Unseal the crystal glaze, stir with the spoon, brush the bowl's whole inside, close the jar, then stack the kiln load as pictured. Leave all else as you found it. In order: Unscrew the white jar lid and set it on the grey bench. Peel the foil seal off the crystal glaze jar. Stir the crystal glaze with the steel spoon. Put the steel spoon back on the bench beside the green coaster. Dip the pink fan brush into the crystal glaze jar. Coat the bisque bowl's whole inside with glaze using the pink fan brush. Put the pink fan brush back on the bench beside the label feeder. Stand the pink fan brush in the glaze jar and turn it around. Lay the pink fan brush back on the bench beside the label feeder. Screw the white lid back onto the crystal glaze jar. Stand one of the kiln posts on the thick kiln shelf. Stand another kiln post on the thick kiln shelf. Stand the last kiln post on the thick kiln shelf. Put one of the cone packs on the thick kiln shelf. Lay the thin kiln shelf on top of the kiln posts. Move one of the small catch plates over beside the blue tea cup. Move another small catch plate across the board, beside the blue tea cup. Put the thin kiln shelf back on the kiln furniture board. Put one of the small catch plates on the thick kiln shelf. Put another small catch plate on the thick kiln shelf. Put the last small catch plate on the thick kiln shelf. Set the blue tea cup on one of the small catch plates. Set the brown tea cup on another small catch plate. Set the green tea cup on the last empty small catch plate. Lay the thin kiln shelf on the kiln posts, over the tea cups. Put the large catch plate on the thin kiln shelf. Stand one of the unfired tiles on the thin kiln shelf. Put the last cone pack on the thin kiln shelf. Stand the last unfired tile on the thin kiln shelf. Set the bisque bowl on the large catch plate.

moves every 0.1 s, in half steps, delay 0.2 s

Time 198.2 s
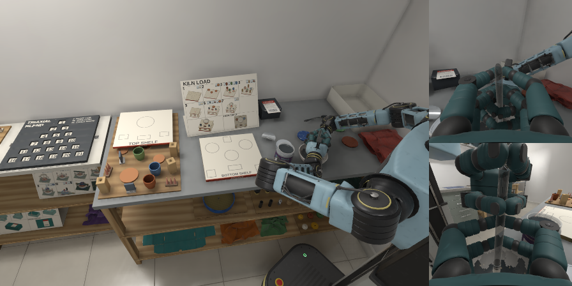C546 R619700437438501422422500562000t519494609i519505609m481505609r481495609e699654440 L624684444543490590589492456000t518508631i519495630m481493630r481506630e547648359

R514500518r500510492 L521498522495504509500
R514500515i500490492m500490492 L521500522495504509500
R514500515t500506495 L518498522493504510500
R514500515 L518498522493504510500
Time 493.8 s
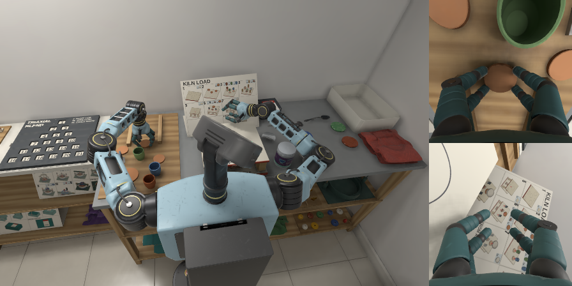C546 R520688487427546551459411522032t519476631i519525631m481524631r481476631e606679399 L412720465500600500401500485040t519527631i519471631m481472631r481528631e403652389

hold
hold
hold
hold
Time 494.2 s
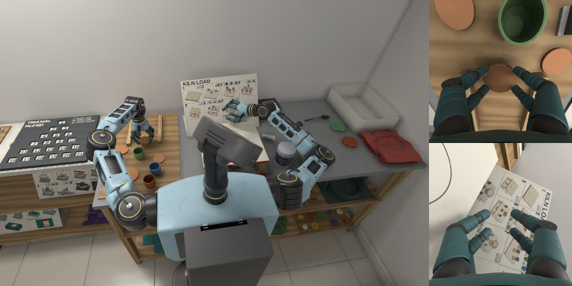C546 R520688487427546551459411522032t519476631i519525631m481524631r481476631e606679399 L412717465500600500401500485040t519527631i519471631m481472631r481528631e403651389

hold
hold
hold
hold
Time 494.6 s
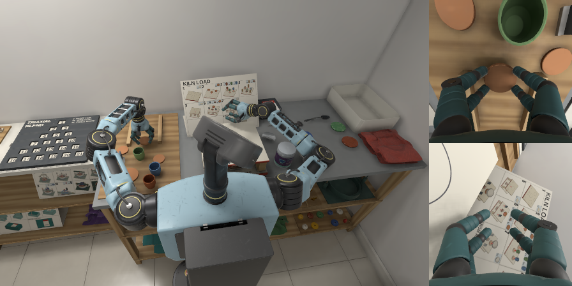C546 R520688487427546551459411522032t519476631i519525631m481524631r481476631e606679399 L412717465500600500401500485040t519527631i519471631m481472631r481528631e403651389

hold
hold
hold
hold
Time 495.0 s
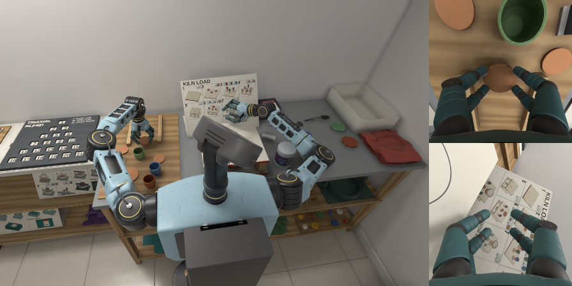C546 R520688487427546551459411522032t519476631i519525631m481524631r481476631e606679399 L412717465500600500401500485040t519527631i519471631m481472631r481528631e403651389

L513472485500510500500
L527450476500522500500
L541448464500540500500
L549466455500554500500
